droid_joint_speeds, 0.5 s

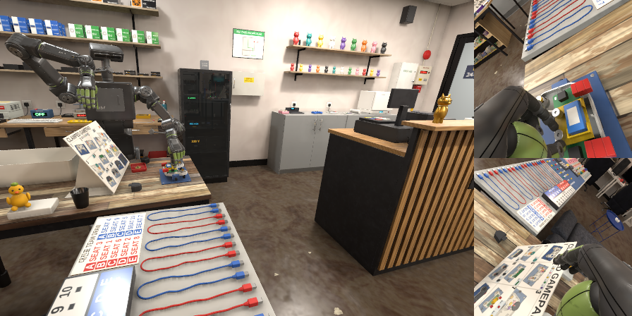R joints 142 24 -114 115 96 -69 87, 424 -44 1107, 0 0 -100, 100 0 0, 96, tips 15 -12 123, 21 106 124, 4 106 125, -13 107 122, -28 104 102. L joints 31 35 -23 94 24 -78 32, 562 312 804, -1 0 -100, -98 -20 1, 4, tips 15 -34 124, 16 -63 125, 7 -44 73, -10 -40 64, -21 -39 58. Torso joints 380. Base. Camera 1747 138 1244, -86 40 -32, 41 91 4

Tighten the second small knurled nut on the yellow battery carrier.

[0.00, 0.00, 0.00, 0.00, 0.00, 0.00, 0.00, 0.00, 0.000, 0.000, 0.000, 0.000, 0.000, 0.000, 0.000, 0.000, 0.000, 0.000, 0.000, 0.000, 0.000, 0.000, 0.000, 0.04, 0.19, -0.02, -0.14, 0.69, 0.35, -0.89, 1.00, 0.002, -0.017, -0.006, 0.002, 0.017, -0.005, 0.000, 0.000, -0.009, 0.000, 0.000, -0.009, -0.001, 0.000, -0.006, 0.000, 0.000, 0.000, 0.002]
